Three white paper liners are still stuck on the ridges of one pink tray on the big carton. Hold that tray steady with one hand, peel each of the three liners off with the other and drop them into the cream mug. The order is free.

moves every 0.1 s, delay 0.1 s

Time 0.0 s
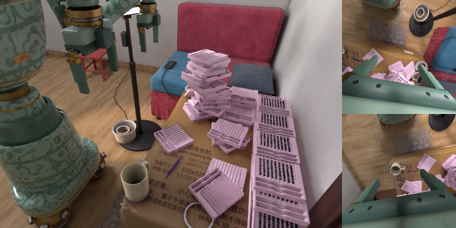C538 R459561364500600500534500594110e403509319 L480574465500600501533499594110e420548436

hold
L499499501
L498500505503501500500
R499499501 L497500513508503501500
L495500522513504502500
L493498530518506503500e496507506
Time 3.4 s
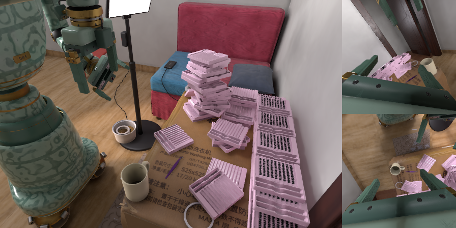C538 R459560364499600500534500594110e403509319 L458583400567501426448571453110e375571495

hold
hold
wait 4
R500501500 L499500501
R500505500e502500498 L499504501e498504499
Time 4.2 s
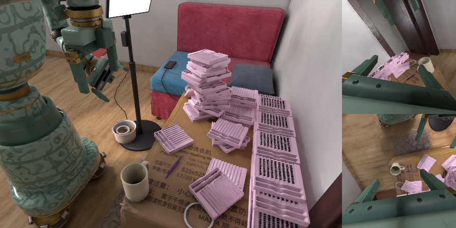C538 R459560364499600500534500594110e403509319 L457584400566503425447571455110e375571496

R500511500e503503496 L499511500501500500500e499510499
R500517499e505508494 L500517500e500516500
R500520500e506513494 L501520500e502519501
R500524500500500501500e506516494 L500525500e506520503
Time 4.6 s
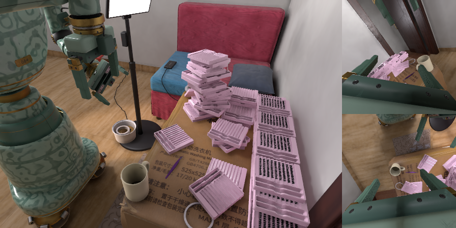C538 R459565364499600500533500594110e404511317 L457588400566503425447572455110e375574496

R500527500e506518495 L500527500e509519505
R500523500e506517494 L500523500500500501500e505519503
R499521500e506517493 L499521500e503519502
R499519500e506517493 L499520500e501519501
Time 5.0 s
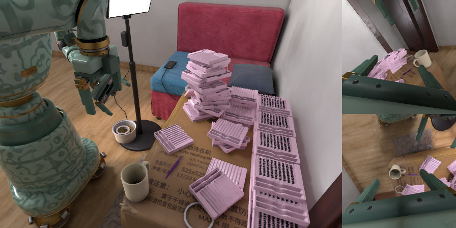C538 R459576364499600500534501594110e407518315 L457599400567504425446571455110e377583497

R500520500e506518494 L500520500e502519501
R500521500e506517494 L500520500e504519502
R500520500e507517494 L499520500e503519502
R500520500e507517494 L500520500e503519502
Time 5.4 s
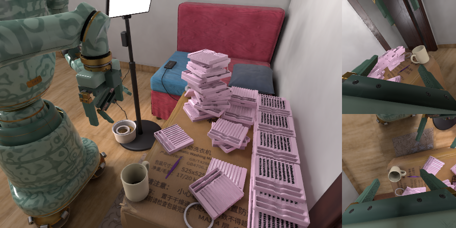C538 R459585364499600500534501594110e409526312 L457608400566504425446571455110e378591498

R500521500e507517494 L500520500e504519502
R499519500e507517494 L500519500e503519502
R499520500e507517494 L500520501e504519503
R499520501e507517494 L500520501e504519503
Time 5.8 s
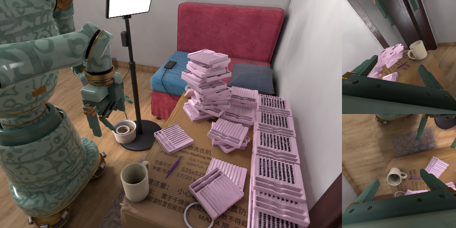C538 R459595364499600500533501594110e413535309 L457618400566504425446571455110e380601499

R500520500e508517494 L500520500e504519503
R500520500e508517494 L499521500e505519503
R499520500e508516494 L499520500e505519503
R500519501e508514494 L500519500e505519503
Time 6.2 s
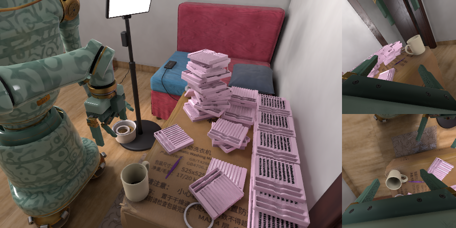C538 R459604364499600500534501594110e416542306 L457627400566504425446571456110e382609500

R499516500e508512494 L500516500500500499500e503518502
R499512500500500500500e507509495 L500512500e500517501
R499506500500500499500e505502497 L499506500e501511501
R499501501e502497499 Le502504502
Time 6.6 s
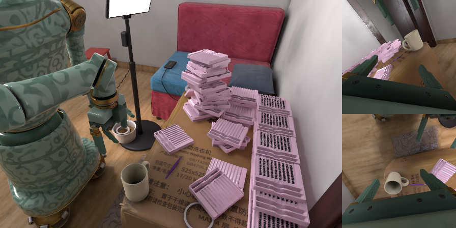C538 R459610364499600500534500594110e419546305 L457633400566503425446572456110e382615500

hold
L500500500
hold
hold
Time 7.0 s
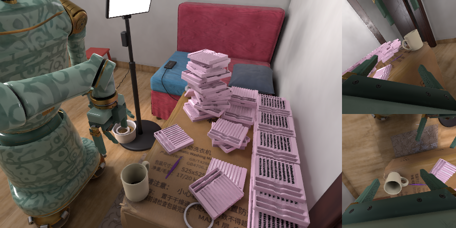C538 R459610364500600500534500594110e419545304 L457634400566503425447572456110e383616501

R504503503500499498460 L505500504502501500460
R510506506500497496460 L511501507505503500460
R515509510500496493460 L516502508509504500460
R518511513500495491460 L520501510512505500460e484503477
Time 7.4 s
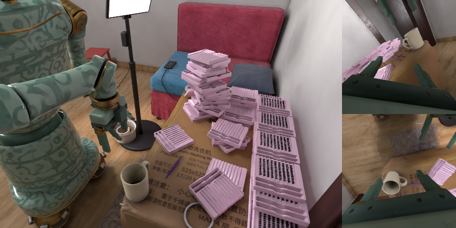C538 R461612365502600500532500595077e420546305 L460634402565506424446573459071e382616500

R521512514500494489460 L522501513514507500460e492505478
R523512516500493488462 L523502514515507501478e504506483
R522512515499493487500 L522501513516508501500e514507490
R521510515499493487500 L521501513517508501500e523507498
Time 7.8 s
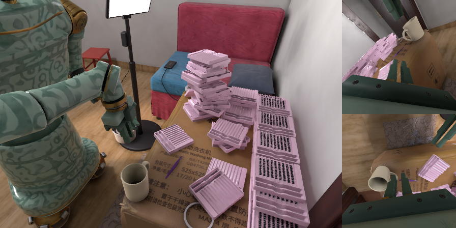C538 R470617371517599500523496597000e423552310 L469635406558521421443579479010e379618492

R521510515500493487500 L520501514517507501500
R521509514500492487500 L520500513516507501500
R520509514500492487500 L520499512516508501500
R520508515500493487500 L520500513516508501500
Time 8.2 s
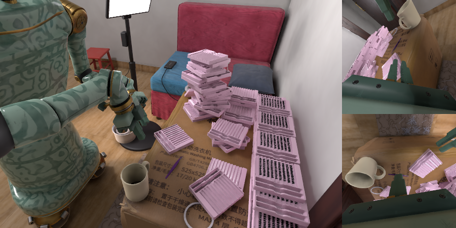C538 R479622376534594501512495599000e425559314 L478635412549541423441581505010e390620493

R520508514500493487500 L520500513516507501500
R519508514500493487500 L519500513516507500500
R519509514500493487500 L520500514517508500500
R520509515500492487500 L521500515517508501500
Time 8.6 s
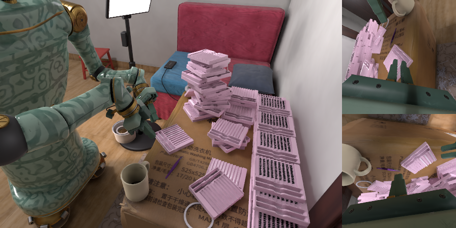C538 R489626383552585505499494600000e426567318 L488635418540560431444575534010e413618499

R520509515500492487500 L521500515516508501500
R520510515500493487500 L522500516516508501500
R521512516500493487500 L523502517516507501500
R521515516500493487500 L524504517516507501500
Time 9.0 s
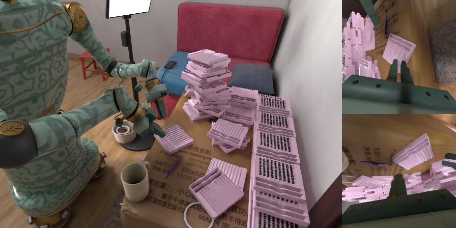C538 R497630388564576510489496599000e426572322 L497635423533574442448566554010e426614501

R519517515500493489500e501515515 L524508517514507501500
R516518513500495491500e501513516 L523511516512506500500
R512516510 L518513512507503500500
R507513507500499498500 L513513507
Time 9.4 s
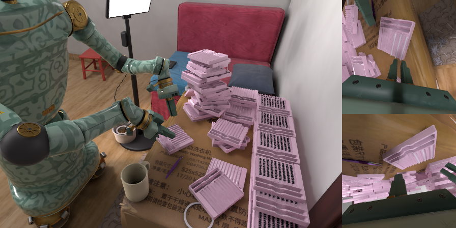C538 R506637394574566516479500598000e427579329 L507639430527585456453552572010e438609500

R503508503 L506509503
L502502501
hold
hold
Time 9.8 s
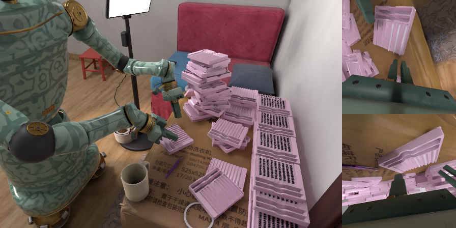C538 R508641396574565516478500598000e427581332 L511642432527586457454551573010e440608499

R503509498 L503509497
R505517497500500499500 L506517493501500500500
R503516498 L505515493
R500508499 L503508495
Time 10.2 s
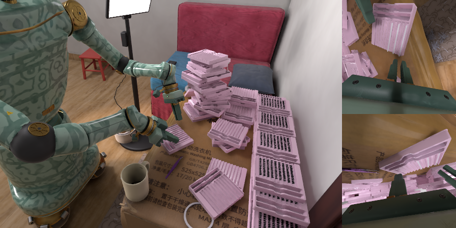C538 R509645395575564516478500598000e426583333 L512646431527587458454550573010e440609496

R500503500 L501503498
R500504500 L500502499
L499501499
hold
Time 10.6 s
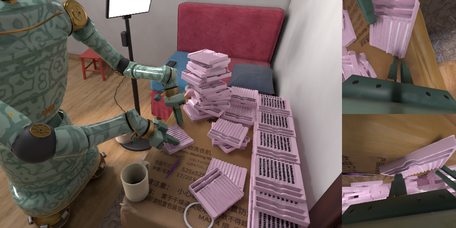C538 R509647395576563517478500598000e425584334 L513649430527587458454550573010e440610494

hold
hold
L501501499
L502502497
L501502497
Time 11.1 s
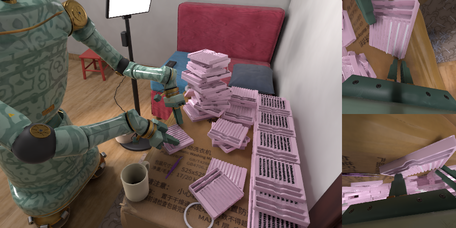C538 R509647395576563516478501598000e425585334 L513649429527587458454550573010e440610494

L499501499
L498500500
hold
hold
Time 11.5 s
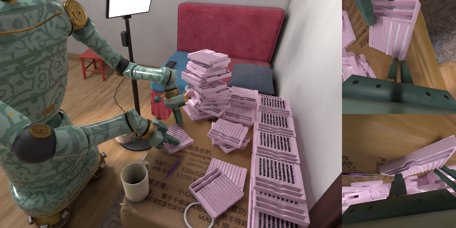C538 R509647395576563516478501598000e425585334 L513649428527587458454550573010e440610494

L500500500500500500497
hold
L499500500500500500497
hold
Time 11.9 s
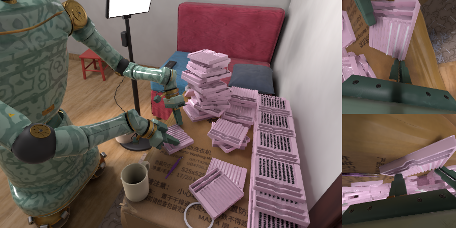C538 R509647395576563517478500598000e425585334 L513649428527587458454550573003e440610494

L500500500
hold
hold
L499497501500500500508
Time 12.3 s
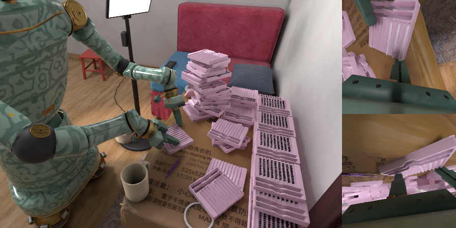C538 R509647395576563516478500598000e425585334 L513649428527587458454550573003e440610494

L498495502
L497493503
L496491502
L496486498e501499500
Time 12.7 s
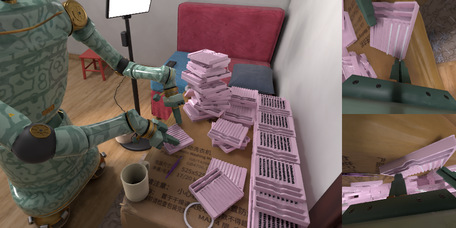C538 R509647395576563516478500598000e425585334 L512648429527587458454550573003e440610495

L499481495500500501508e505498497
L502478490
L504477487500501500500
L506478486
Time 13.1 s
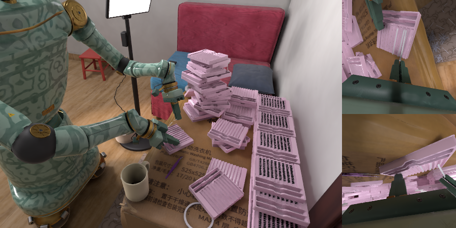C538 R509647395576563516478500598000e425584334 L511640427527587458453550573003e442609494

L506480487
L505480492500501500500
L504479497500503499500
L504476499500506498500
